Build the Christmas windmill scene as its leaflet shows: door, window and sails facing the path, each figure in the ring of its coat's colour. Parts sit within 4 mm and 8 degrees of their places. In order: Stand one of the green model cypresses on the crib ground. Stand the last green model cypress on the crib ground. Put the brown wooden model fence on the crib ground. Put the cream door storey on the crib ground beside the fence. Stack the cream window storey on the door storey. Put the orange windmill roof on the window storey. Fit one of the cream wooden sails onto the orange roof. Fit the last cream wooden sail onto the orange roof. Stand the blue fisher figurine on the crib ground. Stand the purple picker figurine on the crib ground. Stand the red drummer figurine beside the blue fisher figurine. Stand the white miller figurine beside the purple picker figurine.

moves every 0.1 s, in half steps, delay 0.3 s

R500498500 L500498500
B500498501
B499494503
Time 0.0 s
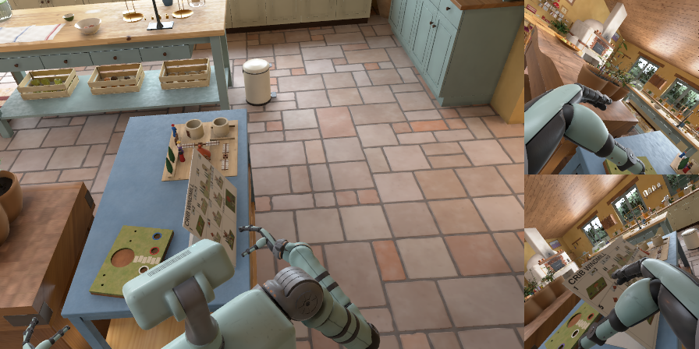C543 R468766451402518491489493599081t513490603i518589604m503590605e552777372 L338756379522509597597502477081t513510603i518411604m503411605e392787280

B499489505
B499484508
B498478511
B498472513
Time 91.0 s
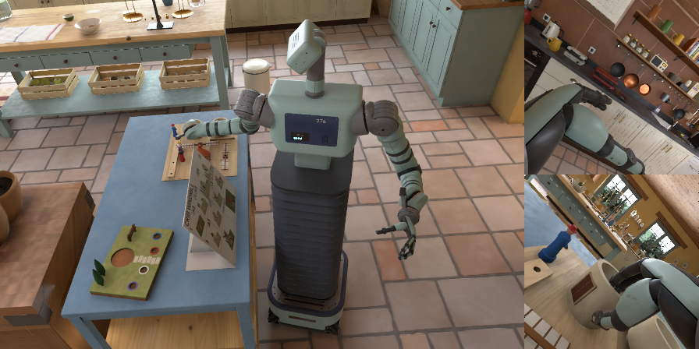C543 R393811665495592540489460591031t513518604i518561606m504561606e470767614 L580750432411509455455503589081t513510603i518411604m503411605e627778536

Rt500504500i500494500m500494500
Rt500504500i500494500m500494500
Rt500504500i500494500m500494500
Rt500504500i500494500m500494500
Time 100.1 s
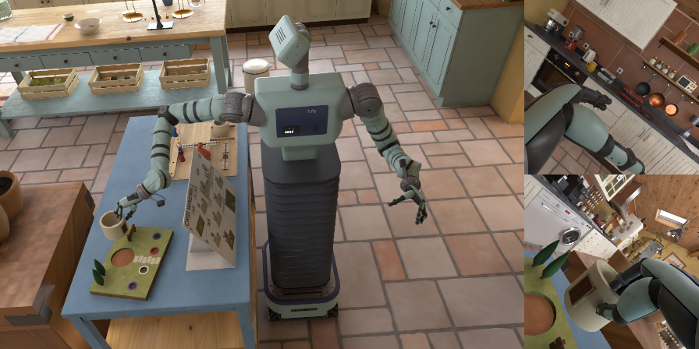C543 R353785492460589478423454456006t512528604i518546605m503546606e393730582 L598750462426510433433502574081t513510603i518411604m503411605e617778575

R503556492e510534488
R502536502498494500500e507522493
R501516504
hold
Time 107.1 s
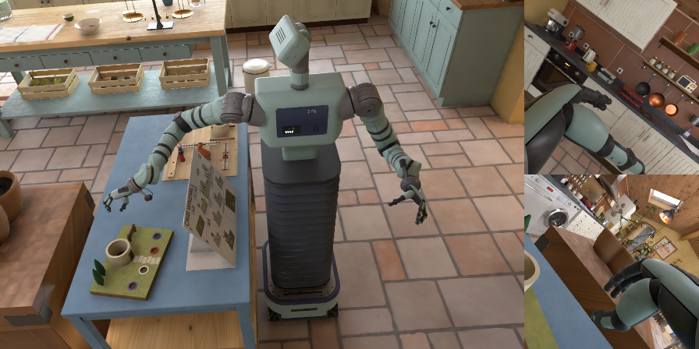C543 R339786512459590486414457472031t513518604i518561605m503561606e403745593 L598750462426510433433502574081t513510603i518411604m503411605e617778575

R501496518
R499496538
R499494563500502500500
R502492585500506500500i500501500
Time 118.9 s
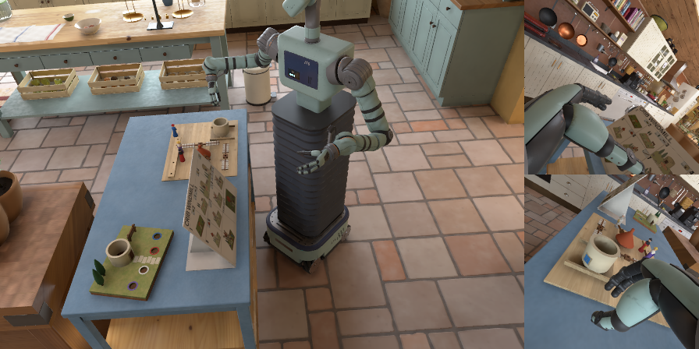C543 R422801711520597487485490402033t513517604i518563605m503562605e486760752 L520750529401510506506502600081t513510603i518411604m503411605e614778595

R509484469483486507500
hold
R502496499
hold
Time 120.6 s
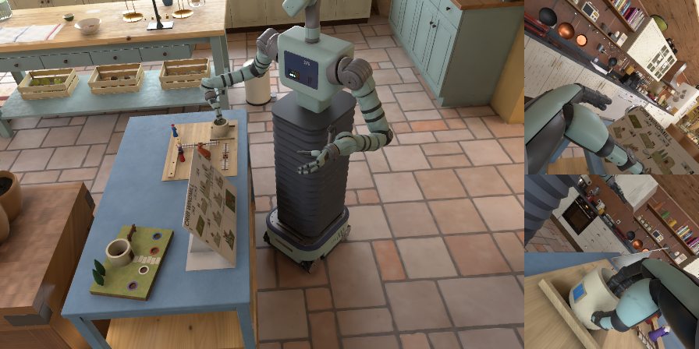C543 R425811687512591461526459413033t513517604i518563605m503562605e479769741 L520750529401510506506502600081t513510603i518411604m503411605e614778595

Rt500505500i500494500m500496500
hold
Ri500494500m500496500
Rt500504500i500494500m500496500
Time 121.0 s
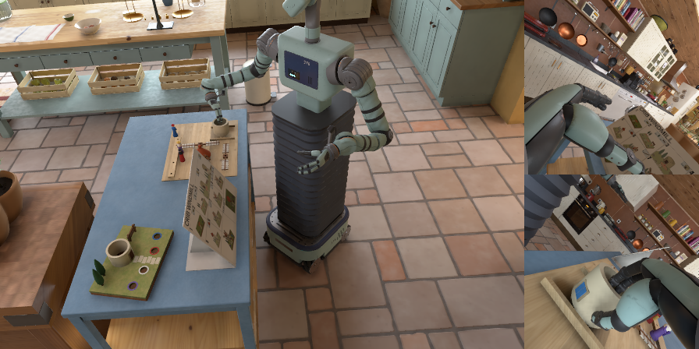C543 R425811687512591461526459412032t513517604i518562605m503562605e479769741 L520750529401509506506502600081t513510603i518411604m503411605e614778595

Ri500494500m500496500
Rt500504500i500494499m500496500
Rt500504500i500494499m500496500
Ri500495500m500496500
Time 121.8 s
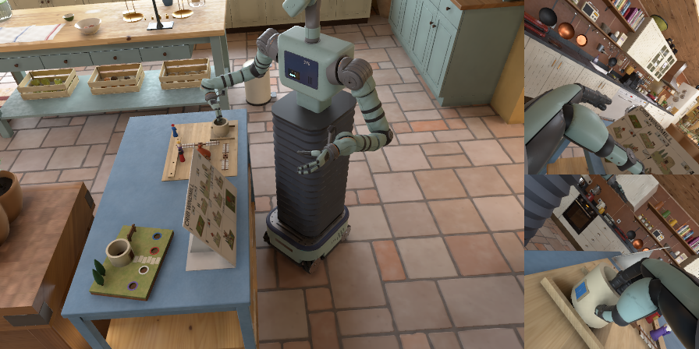C543 R425811687512591461526459412012t513526604i518549606m503552605e479769741 L520750529401509506506502600081t513510603i518411604m503411605e614778595

Rm500495500
Rt500502500i500499500m500500499
Rt500507498i500496499m500499498
Rt501511497i500494498m500498498
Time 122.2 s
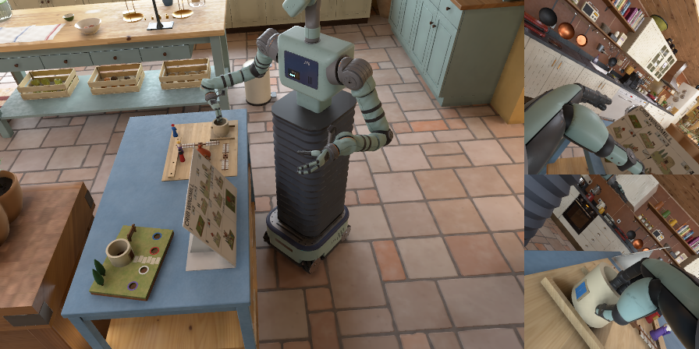C543 R425811687512591461526459412011t513526605i517551605m503547606e479769741 L520750529401509506506502600081t513510603i518411604m503411605e614778595

hold
hold
Rm501497499
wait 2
R500480500
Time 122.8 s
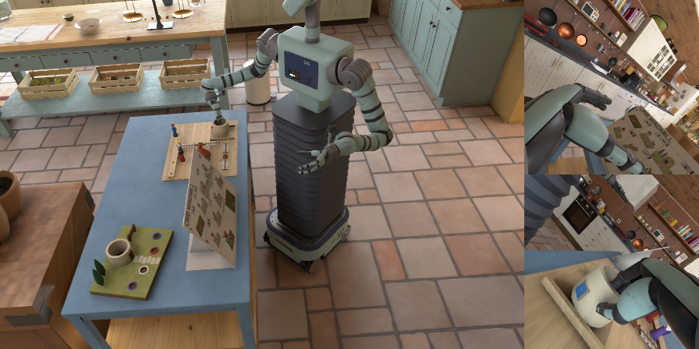C543 R425811687512591461526460412007t513529604i517549605m503548605e479769741 L520750529401510506506502600081t513510603i518411604m503411605e614778595

R498460501t500506498i500497499
R495438504
R491420509e490472527
R486406515498504501500i500496499
R482400516497510500500t501508498i500495499
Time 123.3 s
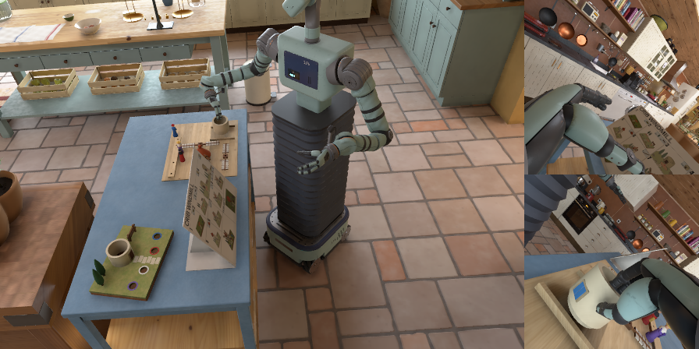C543 R424806687512592462526460412008t513529604i518549605m504548605e479767743 L520750529401510506506502600081t513510603i518411604m503411605e614778595

R477402516499514498500t501509498m500496498
R474404519499518498500t501510497i500494498
R470406520497522500500
R467410519498524501500
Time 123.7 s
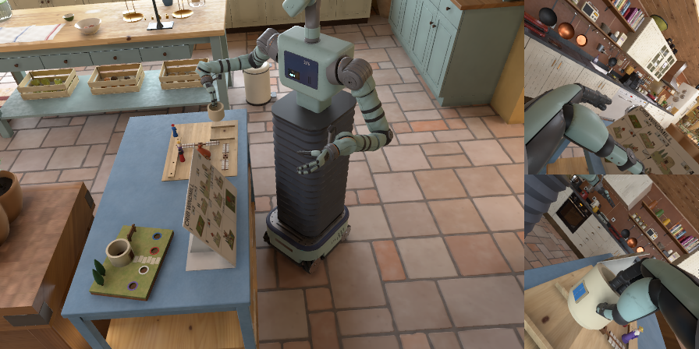C543 R421785691509592461522460411008t513529604i518549605m504548605e477759751 L520750529401509506506502600081t513510603i518411604m503411605e614778595

R460412519500528500500i499495498e489470515
R454416518499530498500
R447426519497532500500
R440440516498534501500
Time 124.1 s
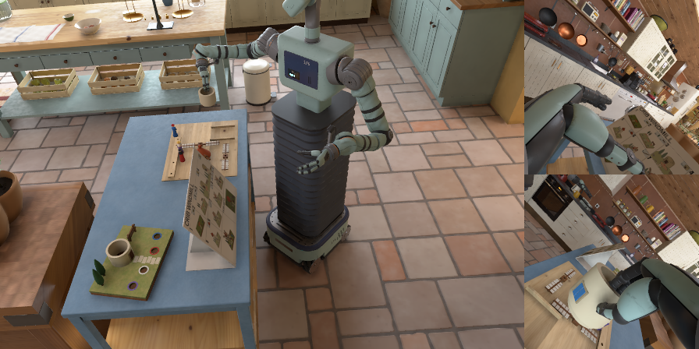C543 R412763696501592460503460408007t513529604i518548605m504548605e474748758 L520750529401509506506503600081t513510603i518411604m503411605e614778595

R439458512500532500500
R441476508500528500500
R455488503500522503500
R470496500500516503500
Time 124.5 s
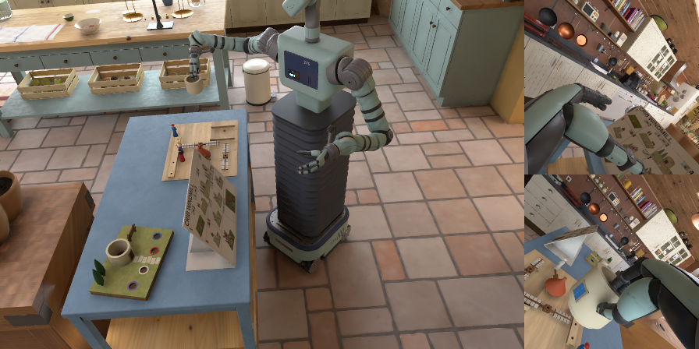C543 R400751700493592460483460410007t513529604i517549605m504548605e470743759 L520750529401510506506503600081t513510603i518411604m503411605e614778595

R486498498
hold
Rt502509497
hold
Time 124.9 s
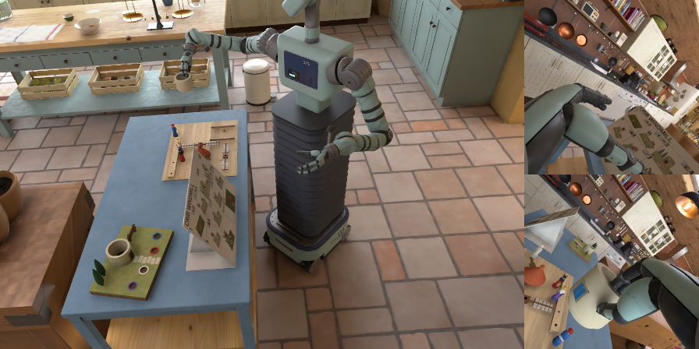C543 R391749701487592462470460414007t513529604i517549605m504548605e466742758 L520750529401510506506502600081t513510603i518411604m503411605e614778595

hold
hold
hold
R504496499
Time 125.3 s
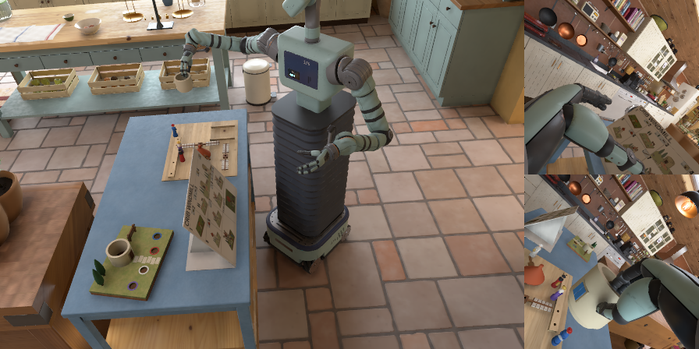C543 R391749701487592462470460414007t513529604i517549605m504548605e466742758 L520750529401510506506502600081t513510603i518411604m503411605e614778595

hold
hold
hold
B502502501
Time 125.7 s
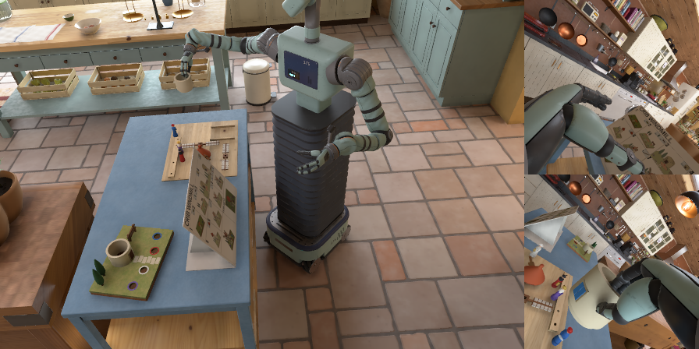C543 R391749701487592462470460414007t513529604i517549605m504548605e466742758 L520750529401510506506502600081t513510603i518411604m503411605e614778595

B507508503
B514516505
B521525508
B527533511
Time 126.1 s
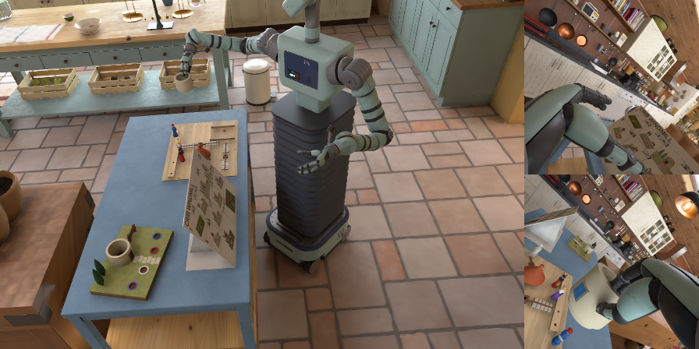C543 R391749700487591462470459414007t513529604i517549605m504548605e466742757 L520750529401510506506503600081t513510603i518411604m503411605e614778594

B533539513
B537543515
B539547516
B540549516
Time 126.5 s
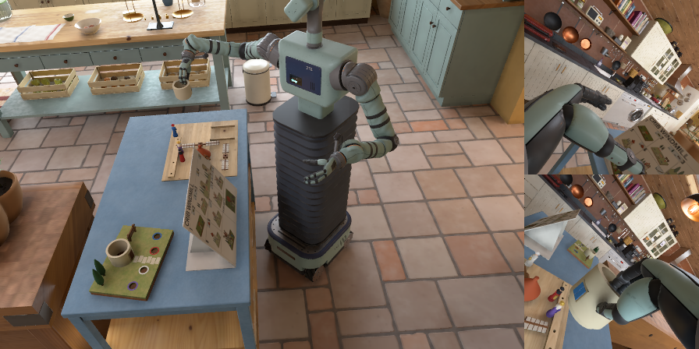C543 R392749680488591461472460413007t513529604i517549605m504548605e465742742 L526750512400509503503503600081t513510603i518411604m503411605e617778582

B540548516
B539547516
B537544515
B533539513
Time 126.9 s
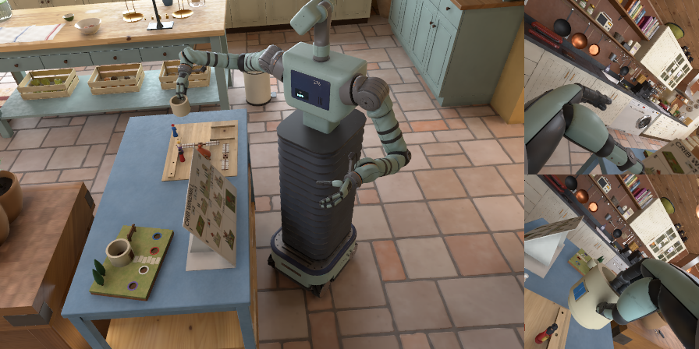C543 R394749644490592461477460411007t513529604i517549605m504548605e465742711 L536750483400510498498502600081t513510603i518411604m503411605e624778560

B527532511
B521525508
B514517505
B507508503
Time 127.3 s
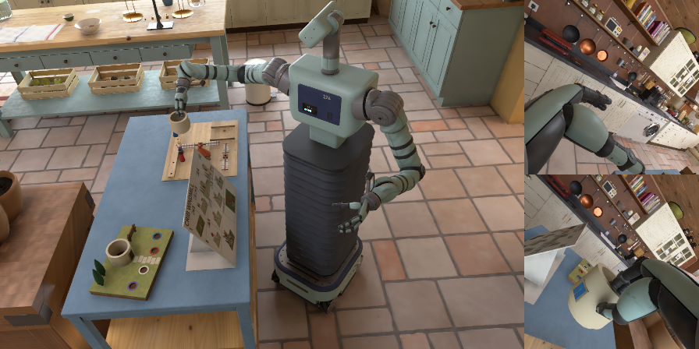C543 R397749612492592461481460410007t513529604i517549605m504548605e465742682 L547751458401510494494502600081t513510603i518411604m503411605e631778538

B505503502
B512504503
B522508505
B532512508
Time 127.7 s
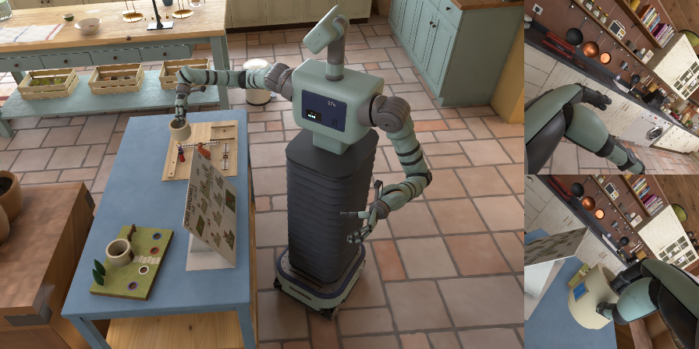C543 R399749603492592461482460410007t513529604i517549605m504548605e466742671 L551750450401509492492502600081t513510603i518411604m503411605e634778530

B542516510
B549520512
B554522513
B558523514
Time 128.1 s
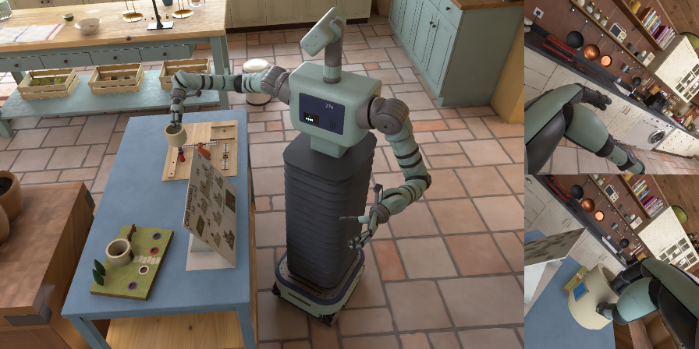C543 R394749586493591460484459410007t513529604i517549605m504548605e459742653 L549749437401509490490503599081t513510603i518411604m503411605e631778516

B559523515
B558523514
B556522514
B551521513
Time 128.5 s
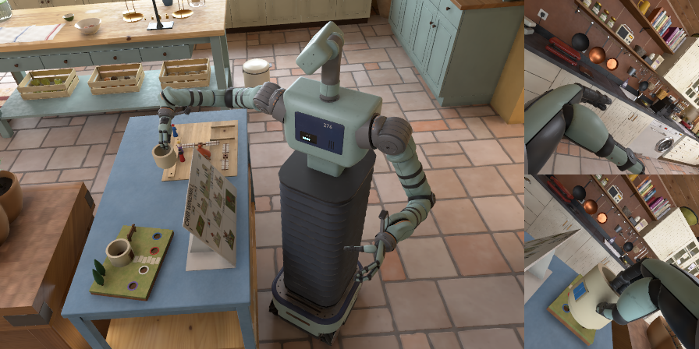C543 R388749551495592460488460409007t513529604i517549605m504548605e450742623 L549750410402510485485502599081t513510603i518411604m503411605e628778494

B545518511
B538515509
B528511507
B517507504
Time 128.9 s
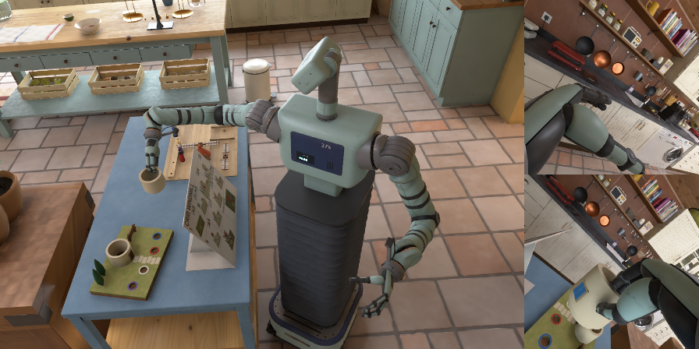C543 R383750520497592460492460409007t513529604i517549605m504548605e443742594 L550751384402510482482502598081t513510603i518411604m503411605e625778472

hold
hold
hold
hold
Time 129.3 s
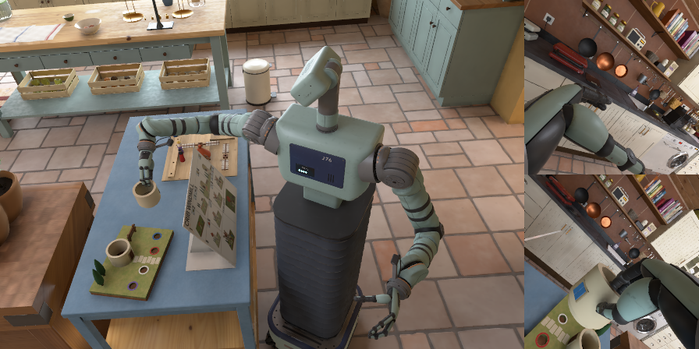C543 R382749508497592460493460408007t513529604i517549605m504548605e441742585 L551750375402510480480502598081t513510603i518411604m503411605e625778465

hold
hold
hold
hold
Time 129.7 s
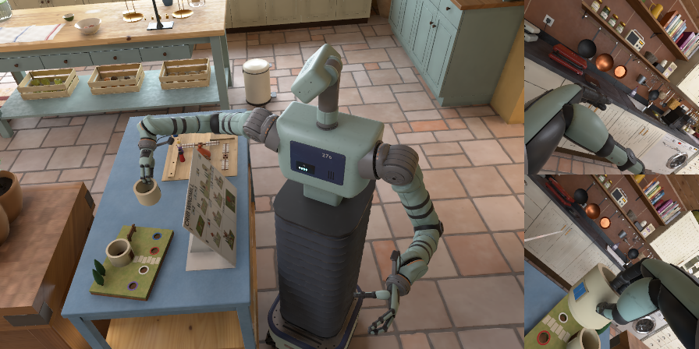C543 R382749511497591460493460409007t513529604i517549605m504548605e441742584 L551750378402510480480503598081t513510603i518411604m503411605e625778465

hold
hold
Re500470517
Re501444530
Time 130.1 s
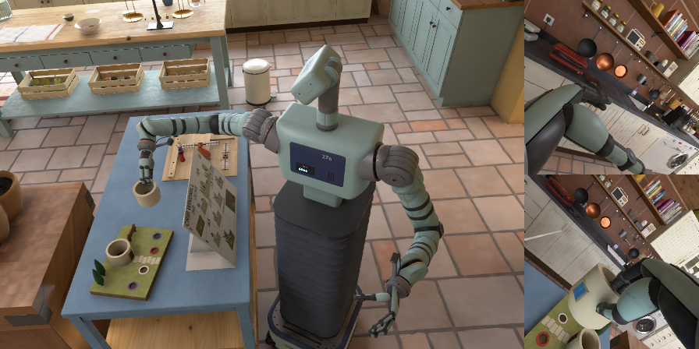C543 R382749510497592460493460409007t513529604i517549605m504548605e441742584 L551750377402510480480502598081t513510603i518411604m503411605e625778465

Re501436530
Re499432526
Re498448516
hold
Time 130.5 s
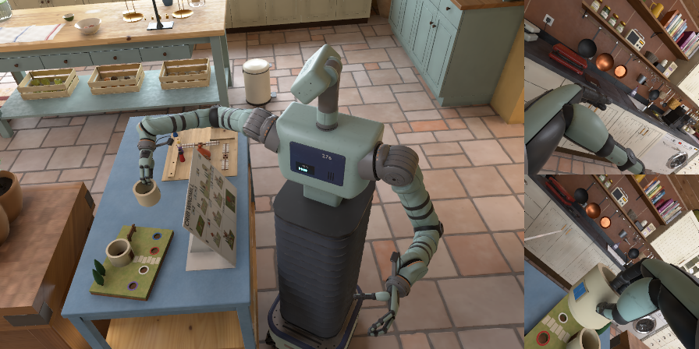C543 R382749510497592460493460409007t513529604i517549605m504548605e441732589 L551750377402510480480503598081t513510603i518411604m503411605e625778465

hold
hold
R489498489
R475504475
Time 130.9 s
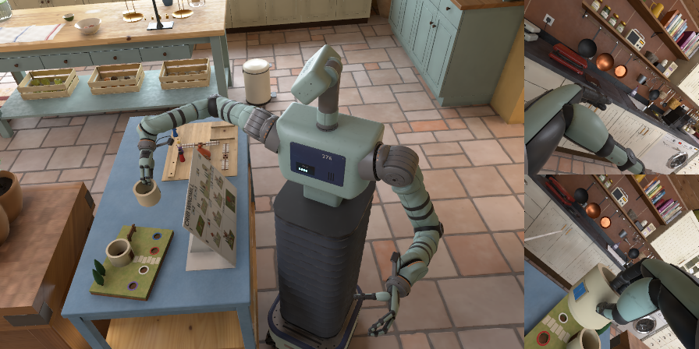C543 R382749510497592460493460409007t513529604i517549605m504548605e440725591 L551750377402510480480502598081t513510603i518411604m503411605e625778465

R459514460500506500500
R446522450500516500500
R440528446501526502500e464498462
R443534447499532503500e467494465
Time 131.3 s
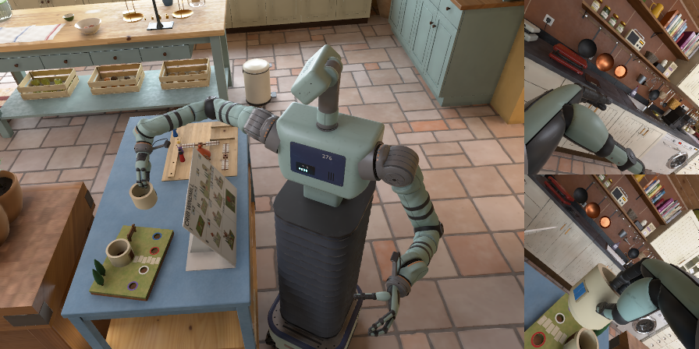C543 R378751507497592460493460409007t513529604i517549605m504548605e437726589 L551750377402510480480503598081t513510603i518411604m503411605e625778465

R450538455499536503500e474492471
R458540463501538502500
R466542468499536503500
R470542473499534503500
